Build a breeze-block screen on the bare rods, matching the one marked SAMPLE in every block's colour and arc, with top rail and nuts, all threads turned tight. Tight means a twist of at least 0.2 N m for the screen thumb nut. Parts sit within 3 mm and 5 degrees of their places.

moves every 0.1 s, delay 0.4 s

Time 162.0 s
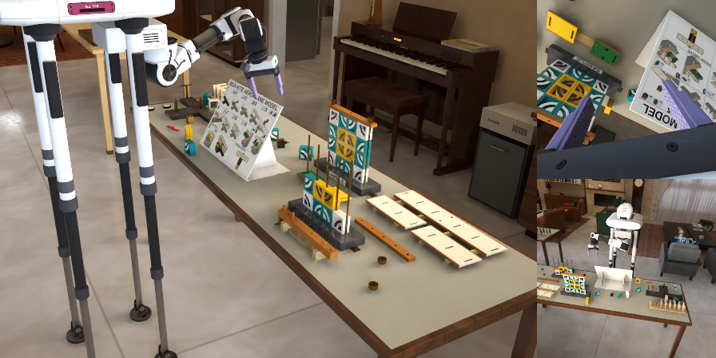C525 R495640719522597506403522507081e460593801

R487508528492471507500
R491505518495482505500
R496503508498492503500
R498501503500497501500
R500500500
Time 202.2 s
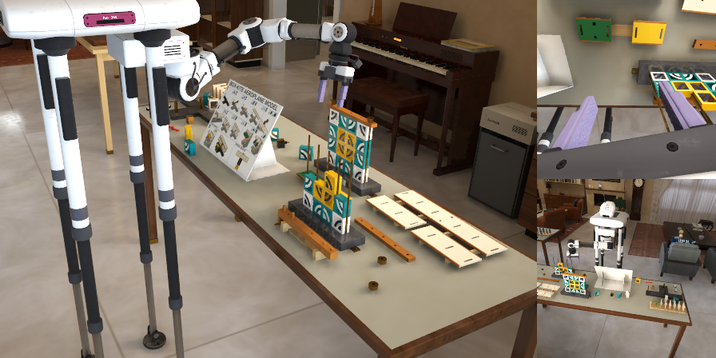C525 R550641703486598485572499431073e481594761

R493500567500495500500
R493500567500494501500
R494502567500494501500
R494506566500494500500
R494519561500493500500
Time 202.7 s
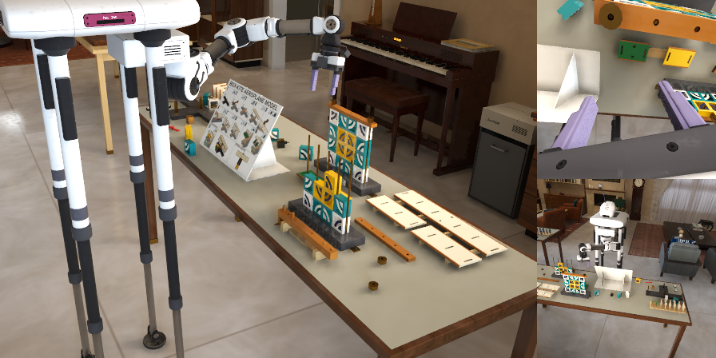C525 R547640738488598483579499438073e467596770

R495533553500491500500
R497549538501491500500
R499560523501491500500
R499566510500491500500
R500566503500492500500
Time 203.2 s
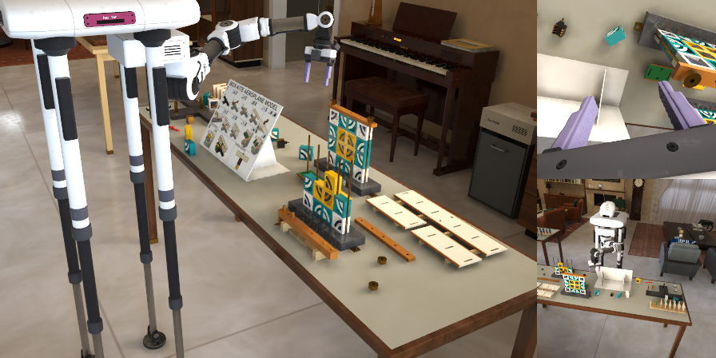C525 R544646770489598481585500448073e461601775

R500558499500493500500
R500547498500495500500
R499537498500496500500
R499532497500497500500
R498529496500497500500
